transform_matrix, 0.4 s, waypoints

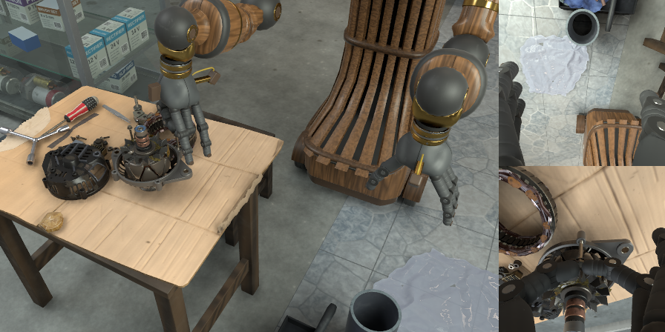R 656 -237 605, 10 -7 -99, 39 92 -2, 2, tips 0 -12 129, 23 80 144, 0 8 131, -23 85 142. L 579 237 577, 0 0 -100, 0 -100 0, 126, tips 0 76 145, 23 -74 147, 0 -74 147, -23 -74 147. Camera 1271 288 1242, -64 -37 -68, -48 88 -2
right matrix: -0.913 0.394 0.104 0.656 0.388 0.919 -0.067 -0.237 -0.122 -0.021 -0.992 0.605; gripper: 0.002; thumb: 0.000 -0.012 0.129; index: 0.023 0.080 0.144; middle: 0.000 0.008 0.131; ring: -0.023 0.085 0.142
left matrix: 1.000 0.000 0.000 0.579 0.000 -1.000 0.000 0.237 0.000 0.000 -1.000 0.577; gripper: 0.126; thumb: 0.000 0.076 0.145; index: 0.023 -0.074 0.147; middle: 0.000 -0.074 0.147; ring: -0.023 -0.074 0.147

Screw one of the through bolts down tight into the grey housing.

right matrix: -0.726 0.680 0.101 0.657 0.677 0.733 -0.066 -0.237 -0.119 0.020 -0.993 0.604; gripper: 0.000; thumb: 0.000 -0.008 0.127; index: 0.023 0.078 0.145; middle: 0.000 0.002 0.128; ring: -0.023 0.082 0.143
